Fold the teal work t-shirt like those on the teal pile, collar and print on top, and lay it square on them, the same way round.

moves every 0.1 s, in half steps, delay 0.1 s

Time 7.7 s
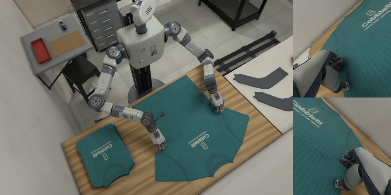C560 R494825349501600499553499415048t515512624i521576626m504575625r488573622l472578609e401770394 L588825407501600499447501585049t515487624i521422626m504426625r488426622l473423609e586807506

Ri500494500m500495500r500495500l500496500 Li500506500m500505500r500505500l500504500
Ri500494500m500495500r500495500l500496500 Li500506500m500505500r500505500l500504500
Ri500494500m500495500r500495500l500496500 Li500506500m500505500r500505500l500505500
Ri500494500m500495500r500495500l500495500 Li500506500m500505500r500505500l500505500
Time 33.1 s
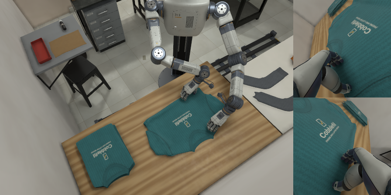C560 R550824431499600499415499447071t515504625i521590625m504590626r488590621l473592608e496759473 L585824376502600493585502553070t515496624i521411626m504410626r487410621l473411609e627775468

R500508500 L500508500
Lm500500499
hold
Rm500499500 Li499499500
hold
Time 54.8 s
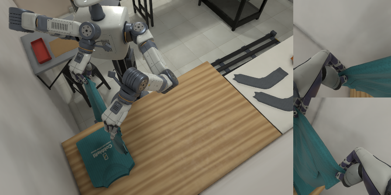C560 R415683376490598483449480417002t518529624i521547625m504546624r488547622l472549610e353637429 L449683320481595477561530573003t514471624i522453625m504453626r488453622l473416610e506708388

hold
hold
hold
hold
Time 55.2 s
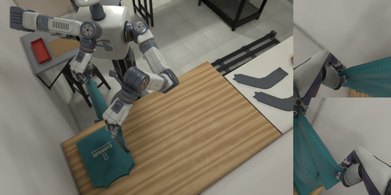C560 R416683377489598482449479417002t518529624i521547625m504546624r488547622l472549610e353637429 L451683321480595477561530573003t514471624i522453625m504453626r488453622l473416610e506708388

hold
hold
hold
hold
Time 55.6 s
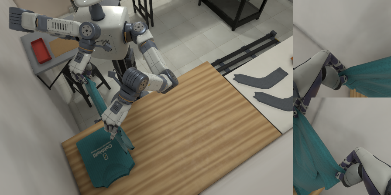C560 R415683377489598483449480417002t518529624i521547625m504546624r488547622l472549610e353637429 L450683321481595477561530573003t514471624i522453625m504453626r488453622l473416610e506708388

hold
hold
hold
hold
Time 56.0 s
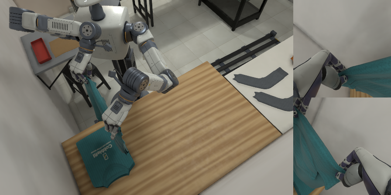C560 R415683377489598483449480417002t518529624i521547625m504546624r488547622l472549610e353637429 L450683321481595477561530573003t514471624i522453625m504453626r488453622l473416610e506708388

hold
hold
hold
hold
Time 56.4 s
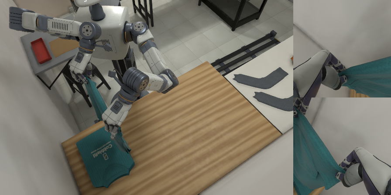C560 R415683377489598483449480417002t518529624i521547625m504546624r488547622l472549610e353637429 L450683321481595477561530573003t514471624i522453625m504453626r488453622l473416610e506708388

hold
hold
hold
hold
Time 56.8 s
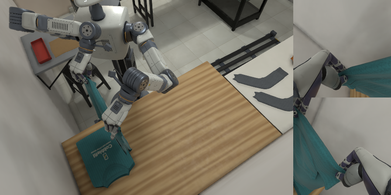C560 R415683377489598483449480417002t518529624i521547625m504546624r488547622l472549610e353637429 L450683321481595477561530573003t514471624i522453625m504453626r488453622l473416610e506708388

hold
hold
hold
hold
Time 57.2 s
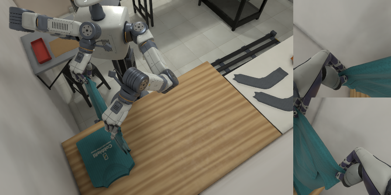C560 R415683377489598483449480417002t518529624i521547625m504546624r488547622l472549610e353637429 L450683321481595477561530573003t514471624i522453625m504453626r488453622l473416610e506708388

hold
hold
hold
hold
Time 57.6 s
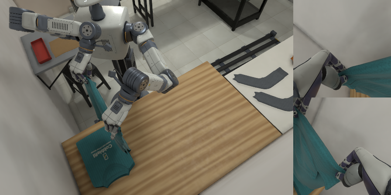C560 R415683377489598483449480417002t518529624i521547625m504546624r488547622l472549610e353637429 L450683321481595477561530573003t514471624i522453625m504453626r488453622l473416610e506708388

hold
hold
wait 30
R494508497 L494508497
R489516494500502502500 L489516494
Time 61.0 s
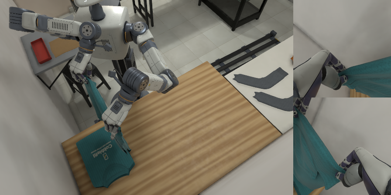C560 R415683377489598483449480417002t518529624i521547625m504546624r488547622l472549610e353637429 L450683321481595477561530573003t515471624i522453625m504453626r488453622l473416610e506708388

R485522491498502502500 L483522491498498502500
R483524491498502502500 L481524491
R479526490498502502500 L480526488497498504500
R477528490498502502500 L478528488
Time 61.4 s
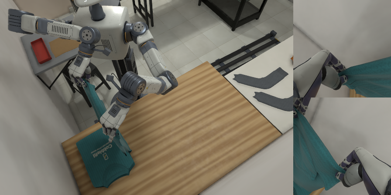C560 R412688375488598482448478418002t518529624i521547625m504546625r488547622l472549610e352639428 L446688319480595476560532573003t515471624i522452625m504453626r488453622l473416610e505711388

R476530488498502502500 L476530488495498503500
R474534487498504502500 L472534485
R471536483 L471534483495498503500
R467536482498504502500 L469538480
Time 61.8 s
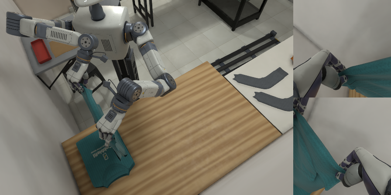C560 R407694372486597480446476419002t518529624i521547625m504546625r488547622l472549610e349641426 L441694316478594473559534573003t515471624i522452625m504453626r488453622l473416610e503716388

R463538479496504501500 L463540479495498503500
R461542479496504501500 L460542476
R456544476495502503500 L456544474495498503500
R452544471495504503500 L452546471495498503500
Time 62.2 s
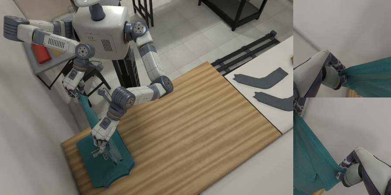C560 R399702368485596478444473421002t518529624i521547625m504546625r488547622l472549610e344644424 L433702312477593471557537573003t515471624i522452625m504453626r488453622l473416610e500721388

R447548468 L449548468495498503500
R445548466498504502500 L445548466495498503500
R443550465495504503500 L444550463495498503500
R444550463495504503500 L444550463495496503500
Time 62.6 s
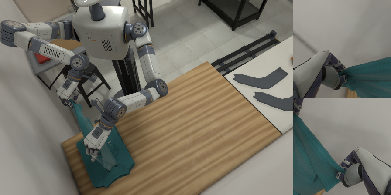C560 R388712361482596476443470424002t518529624i521547625m504546625r488547622l472549610e337649422 L422712305475591468555541573003t515471623i522452625m504453626r488453622l473416610e493726388

R444548463495504503500 L445548466493496503500
R447546466495504503500 L447548468493498503500
R449546468495504503500 L449548468495498503500
R454546471496504501500e485520493 L453546469495498503500
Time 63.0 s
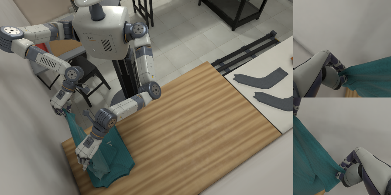C560 R376723354479594474441467426002t518529624i521547625m504546625r488547622l472549610e332655420 L410723298474590464553544572003t515471623i522452625m504453626r488453622l473416610e484730387

R456542472496504501500e487520492 L456542472495498503500
R460540475497504504500 L460542475493498503500
R461540477497504504500 L462540475493496505500
R461540477495504503500 L463540477
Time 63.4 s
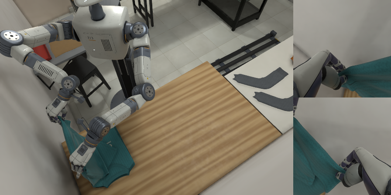C560 R367732349476593473440464429002t518529624i521547625m504546625r488547622l472549610e329659418 L401732292472588461552548571003t515471623i522452625m504452626r488453622l473416610e476732387

R463538477 L463536477495498503500
R465534478498504502500 L465534478495498503500
R469532480498504502500 L469534480495498503500
R473530483495502503500 L473532483496498501500
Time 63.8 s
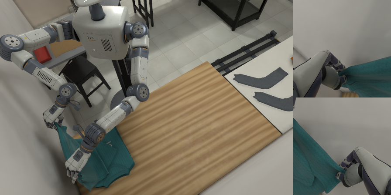C560 R359739344474592472438462431002t517529624i521547625m504546625r488547622l472549610e326665416 L393739288471586458549551571003t514470623i522452625m504452626r488452622l473416610e468733388

R475530483495502503500e487532492 L475528483496498501500
R476526486e481540493 L476526486
R478524486498504502500e485534493 L478524486498498502500
R478522488 L480522486497498504500
